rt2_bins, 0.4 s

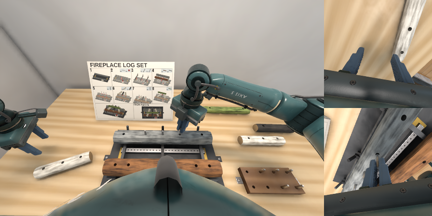R 379 -62 140, -13 12 -98, -69 -72 0, 6. L 316 474 101, 1 0 -100, -95 -30 -1, 58. Base. Head 2 46. Camera 110 3 526, 69 2 -72, 3 -100 0

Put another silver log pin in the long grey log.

0 128 128 111 128 128 128 254 128 128 128 128 128 128 120 128 128 128 128 128
